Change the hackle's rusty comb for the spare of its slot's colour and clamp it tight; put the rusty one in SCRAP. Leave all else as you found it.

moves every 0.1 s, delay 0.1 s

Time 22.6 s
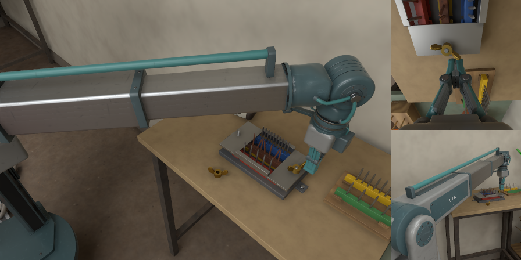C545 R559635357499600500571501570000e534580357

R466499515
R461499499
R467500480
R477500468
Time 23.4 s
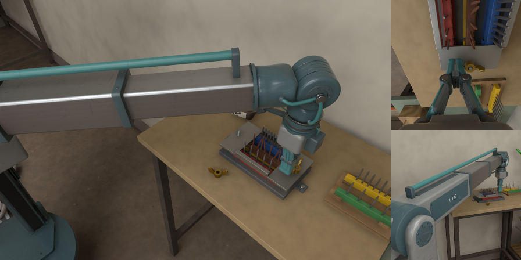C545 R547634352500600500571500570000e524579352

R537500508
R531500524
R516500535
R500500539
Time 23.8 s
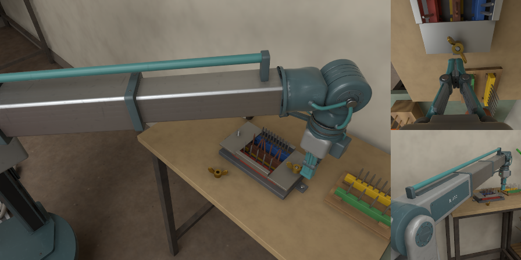C545 R557634353499600500571500570000e533579354

R482499532
R469499521
R463499503
R463500487
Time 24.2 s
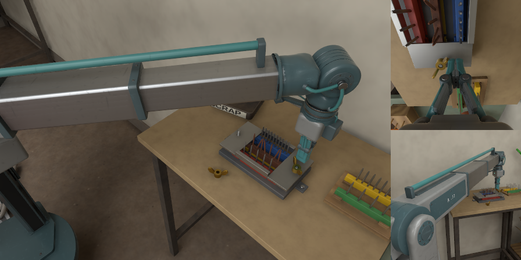C545 R555634364500600500571500570000e530579363

R474500471
R488500463
R507500464
R523500471
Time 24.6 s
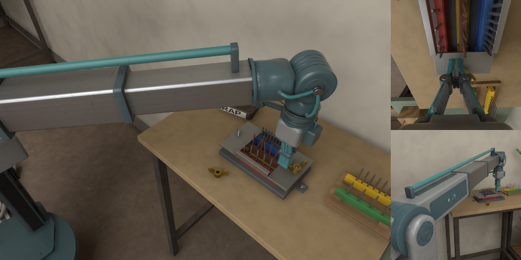C545 R545634356500600500571500570000e521579355

R530500485
R531500497
R525500508
R518500512
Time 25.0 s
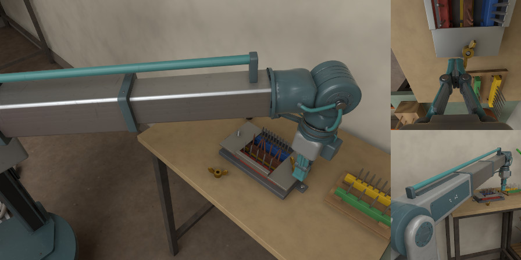C545 R554634351499600500571500570000e530579352

R510500509
R504500505
hold
hold
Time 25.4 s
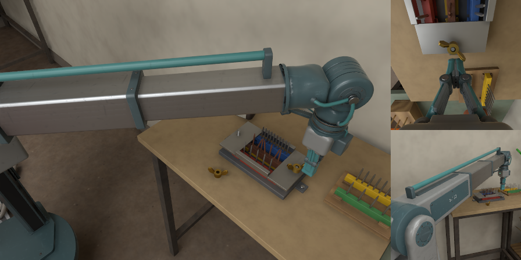C545 R557634354500600500571500570000e533579354

hold
hold
hold
R500489500
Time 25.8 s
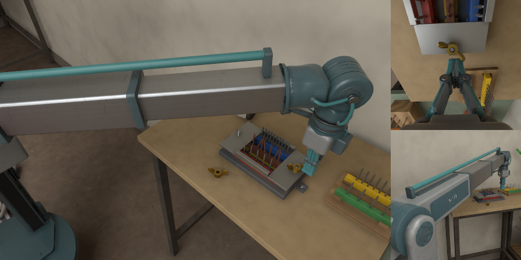C545 R557634354500600500571500570000e533579354

R499480500500498500510
R497478502500493500509
R495483503500486500515
R494491505500481500500
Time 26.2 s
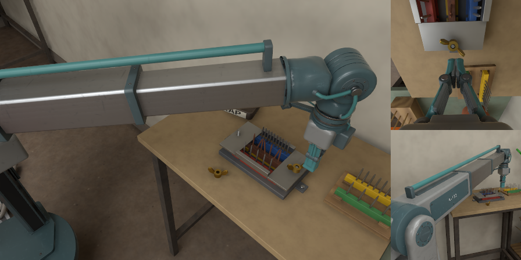C545 R557629354500600500569500572004e532575354

R493496505500479500515
R492501505500479500500
R492504505500479500510
R492507505500479500500
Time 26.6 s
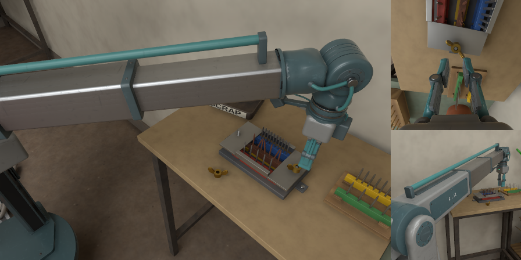C545 R555627356500600500551500586023e530573356

R493509505500479500504
R494514504500483500500
R496519503500487500500
R498521501
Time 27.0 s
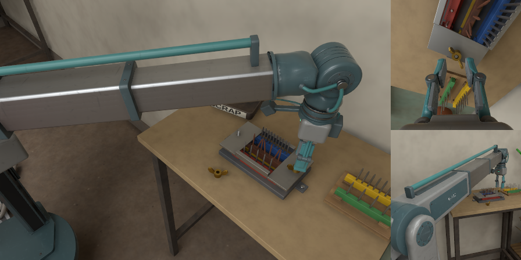C545 R552631357500600500528500596033e527577358

R499519501
R500513500
hold
hold
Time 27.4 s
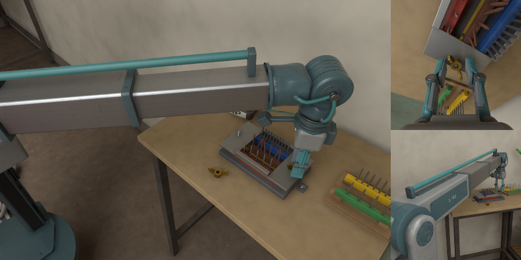C545 R552636358500600500524500597033e527582358

hold
R500500500500500500467
hold
hold
hold
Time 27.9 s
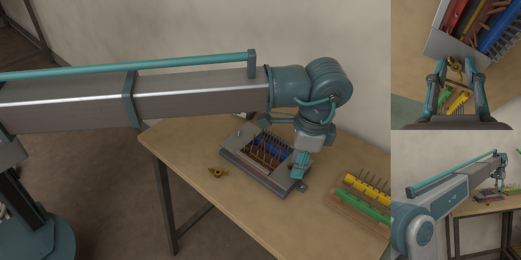C545 R552637358500600500524500597028e527582358

hold
hold
hold
hold
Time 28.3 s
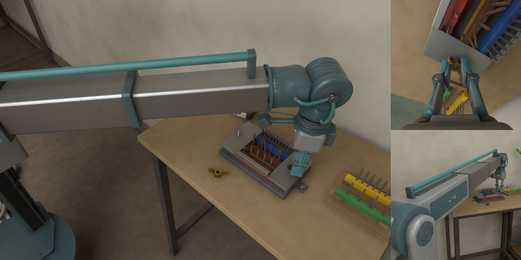C545 R552637358500600500524500597017e527582358

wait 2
R500488500
R497477498
R485473489500499500500
R470480479500498500500
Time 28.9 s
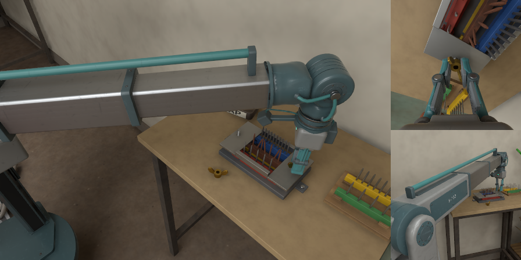C545 R552634358500600500524500597017e527579358

R459497471501497500500
R454513468
R456528470500498500500
R462537474500498500500
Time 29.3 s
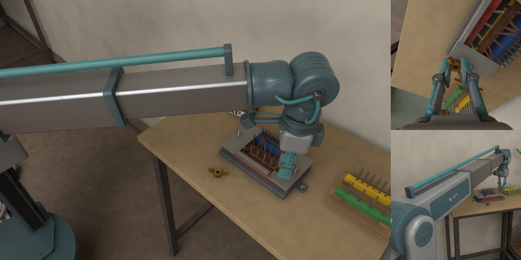C545 R540631349500600500521500598017e515576350

R472537481499498500500
R482534487
R492527494
R497521498
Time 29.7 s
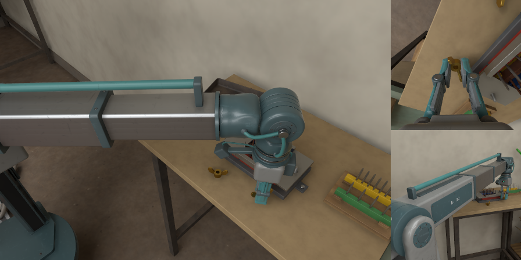C545 R530642342500600500519500598017e504587344

R499512499
R500506500500500500516
hold
hold
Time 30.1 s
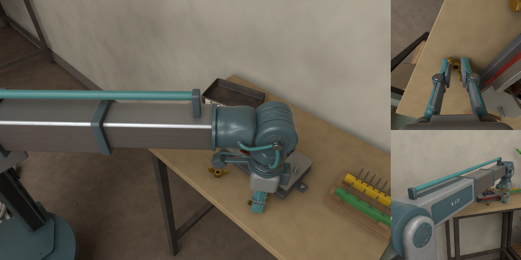C545 R529648342500600500519500598017e504592344

R500500500
hold
hold
hold
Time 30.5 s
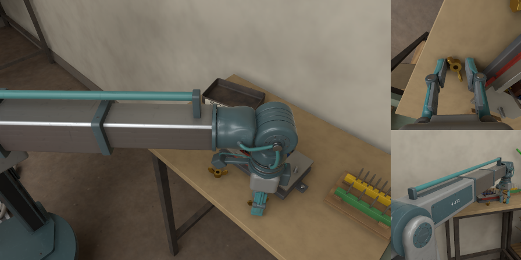C545 R529648342500600500519500598033e504592344

hold
R500488500
R500475502500499500503
R498461509500494500500
R496455517500488500507
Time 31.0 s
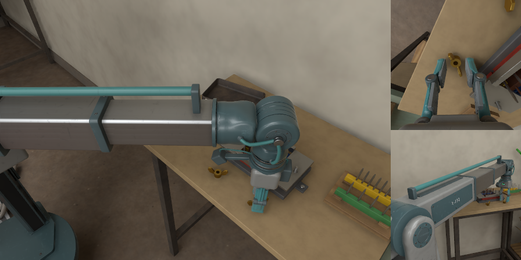C545 R529641342500600500517500598036e504586344

R494459525500483500500
R494468530500479500504
R493478533500478500500
R493484534500477500503
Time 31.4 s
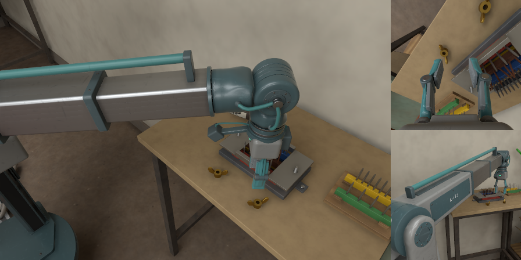C545 R527630350500600500499500600044e502577350

R493488535500477500500
R493491534501476500504
R493494535501476500500
R493496534500477500504
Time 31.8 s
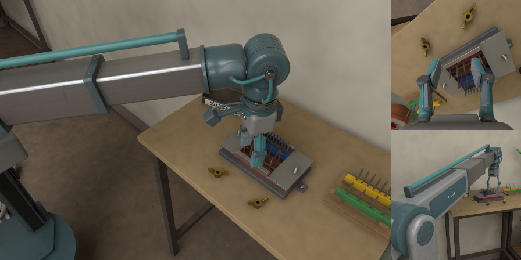C545 R525626362500600500472500596052e500573360

R493498535500477500500
R493499534500477500503
R493500533500477500500
R494502531500478500500
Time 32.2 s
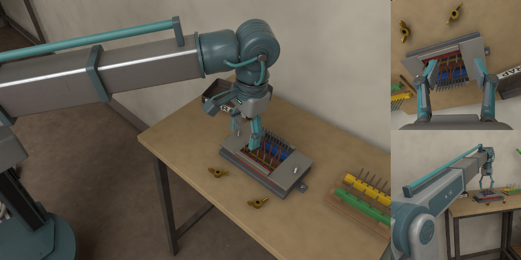C545 R522625375500600500444500583059e497572372

R495503527500482500500
R496504520500487501500
R498503512500492501500
R499502506500496500503
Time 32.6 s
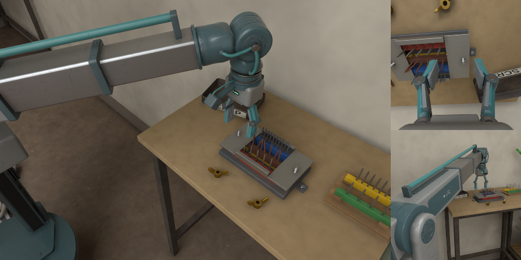C545 R521626382500600500431500573059e496573378

R500501502501499500503
R500500500
hold
R500500499500500500500
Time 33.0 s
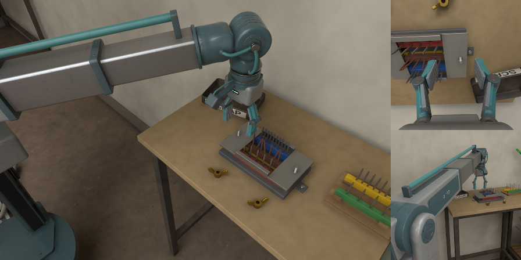C545 R521627383500600500430500571062e496573379

hold
hold
R500510500
R500520500
R500529500
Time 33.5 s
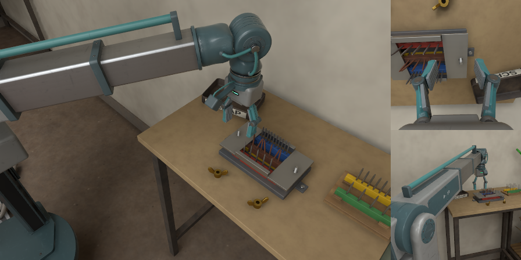C545 R521629383500600500430500571062e496575379

R500531500
R500528500
R500522500
R500514500
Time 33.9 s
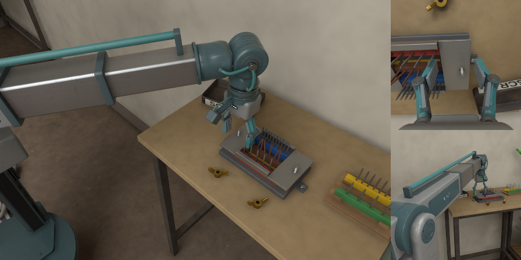C545 R521638383500600500430500571062e496582379

hold
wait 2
R500500500500500500460
R500500500500500500460
R500500500500500500460
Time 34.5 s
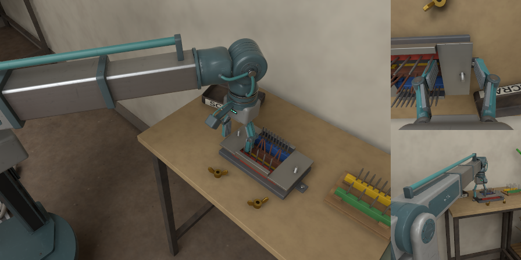C545 R521640383500600500430500571062e496585379

hold
R500500500500500500460
R500500500500500500490
R500500500500500500490
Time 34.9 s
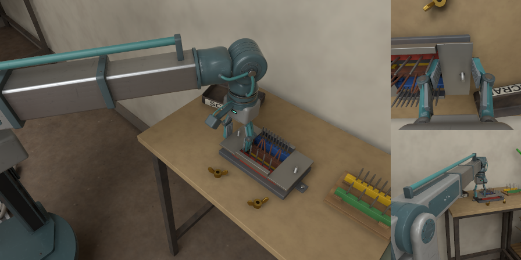C545 R521640383500600500430500571052e496585379

R500500500500500500490
hold
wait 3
R500487500
R499473500
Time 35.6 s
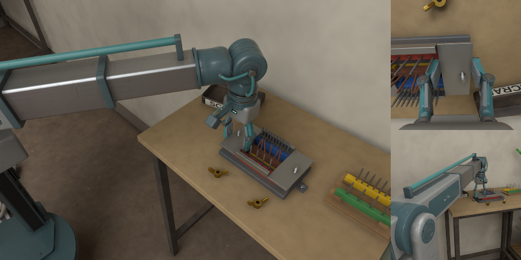C545 R521640383500600500430499571052e496585379

R498455500500498499500
R495445500499495499500
R490451500499488499500
R485464500499482499500
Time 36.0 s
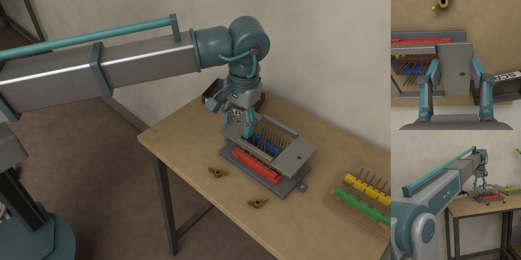C545 R520626383500600500427500569052e496575379

R481479500500479499500
R479488500500477500500
R479493500500477500500
R479496500499477500500
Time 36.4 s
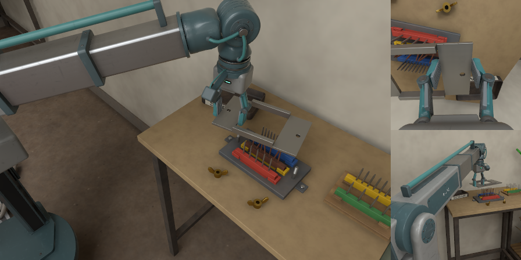C545 R514619383500600500413499549052e490567379

R479499500499477499500
R479501500500477499500
R479503500500477499500
R479504500500477499500
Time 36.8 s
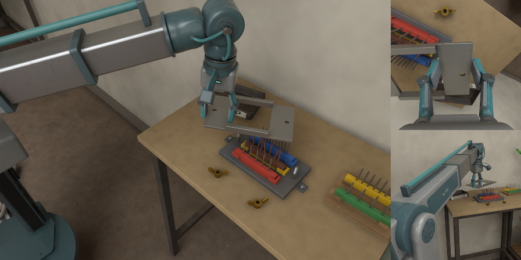C545 R507619383499600500403499523052e483567379

R479505500500477499500
R479507500500477499500
R479508500500477499500
R480510500500477499500
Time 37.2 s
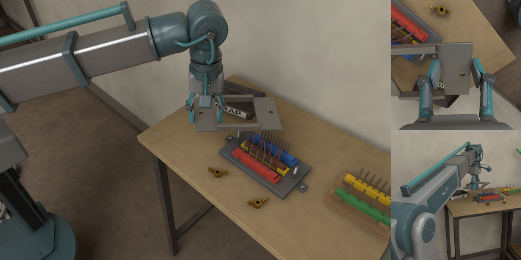C545 R500621383500600500400500496052e476568379

R479511500500476499500
R479512500500476499500
R479514500501477499500
R479516500501477499500
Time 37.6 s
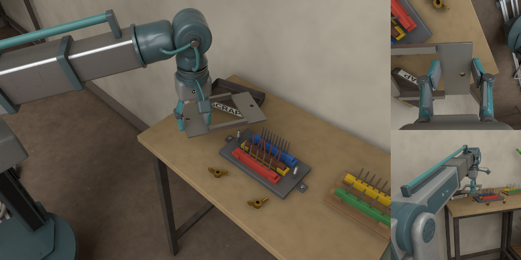C545 R493625383500600500405500468052e469572379

R479520500501477499500
R479523500500477499500
R480530500500478500500
R482535500500479500500
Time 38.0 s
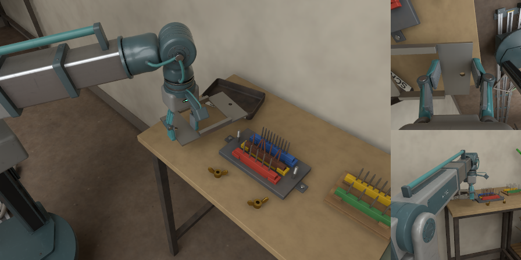C545 R486633383500600500417500444052e462578379

R486536500501484500500
R491533500501490499500
R495527500
R498520500
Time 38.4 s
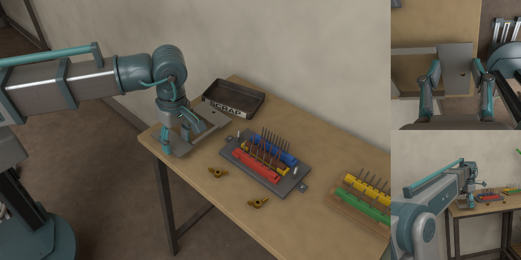C545 R481645383500600500428500430052e457588379

R499512500
R500505500500500500510
hold
hold
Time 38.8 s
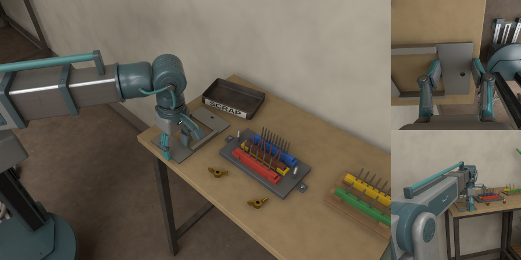C545 R481649383500600500429500430055e456593379

hold
hold
hold
R500488500
R503475499500500500495
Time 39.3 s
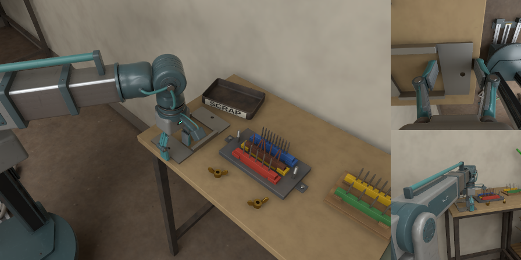C545 R481648383500600500429500430062e456592379

R513461498497500497500
R525454496494500494488
R541456495490500490500
R552463493487500487490
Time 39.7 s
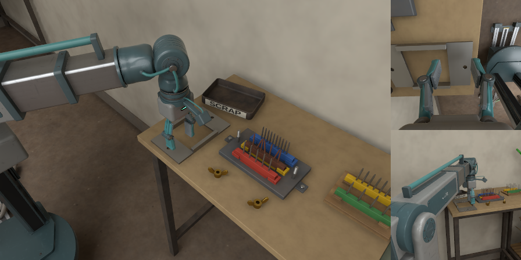C545 R488634382506600494429500430049e460581381

R560472492484500484500
R564479492483500483490
R565485491483500482500
R566489491483499483491
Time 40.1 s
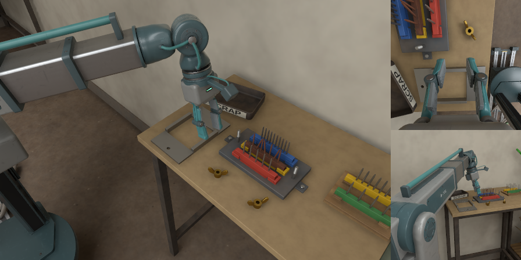C545 R506627379521595478429500430034e468576386

R564493491483499483500
R560495492484500484495
R550498494487500486500
R538499495490500489500
